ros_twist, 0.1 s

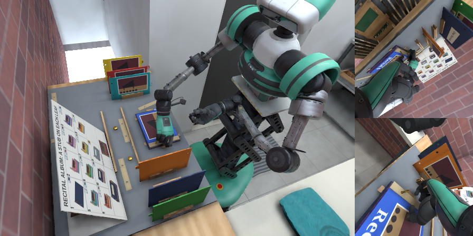R 504 41 28, 23 2 -97, -2 100 2, 18, tips 17 24 107, 17 70 108, 6 44 71, -10 40 62, -21 39 56. L 375 54 190, 86 0 50, -50 -1 86, 10, tips 15 -35 124, 24 -59 125, 6 -59 125, -10 -40 66, -21 -39 60. Base. Camera 749 591 868, -32 -59 -74, -92 37 11

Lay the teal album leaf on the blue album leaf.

right_twist: {linear: {x: 0.000, y: 0.000, z: 0.080}, angular: {x: 0.00, y: 0.00, z: 0.00}}
right_gripper: {position: 0.018}
right_thumb: {thumb_x: 0.000, thumb_y: 0.000, thumb_z: 0.000}
right_index: {index_x: 0.000, index_y: 0.000, index_z: 0.000}
right_middle: {middle_x: 0.000, middle_y: 0.000, middle_z: 0.000}
right_ring: {ring_x: 0.000, ring_y: 0.000, ring_z: 0.000}
right_little: {little_x: 0.000, little_y: 0.000, little_z: 0.000}
left_twist: {linear: {x: 0.000, y: 0.000, z: 0.000}, angular: {x: 0.00, y: 0.00, z: 0.00}}
left_gripper: {position: 0.010}
left_thumb: {thumb_x: 0.000, thumb_y: 0.000, thumb_z: 0.000}
left_index: {index_x: 0.000, index_y: 0.000, index_z: 0.000}
left_middle: {middle_x: 0.000, middle_y: 0.000, middle_z: 0.000}
left_ring: {ring_x: 0.000, ring_y: 0.000, ring_z: 0.000}
left_little: {little_x: 0.000, little_y: 0.000, little_z: 0.000}
cmd_vel: {linear: {x: 0.000, y: 0.000}, angular: {z: 0.00}}
